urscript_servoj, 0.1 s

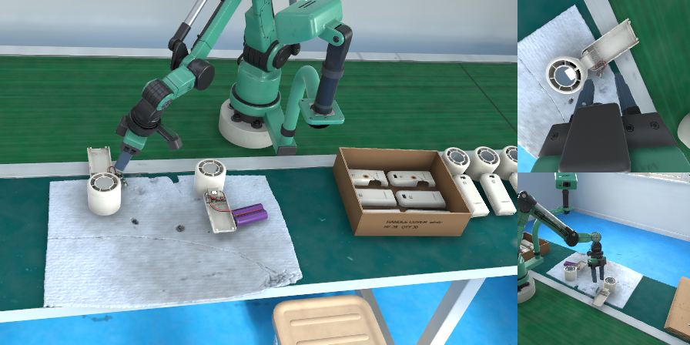R joints -43 24 131 -21 87 62, 293 186 85, 28 -23 -93, -33 -93 13, 32. Camera 348 1060 833, -26 -71 -65, -96 22 15
servoj([-0.7525, 0.4244, 2.2925, -0.3700, 1.5217, 1.0787])
rq_move(149)

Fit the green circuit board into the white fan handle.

servoj([-0.8238, 0.4707, 2.3707, -0.4904, 1.5469, 1.3709])
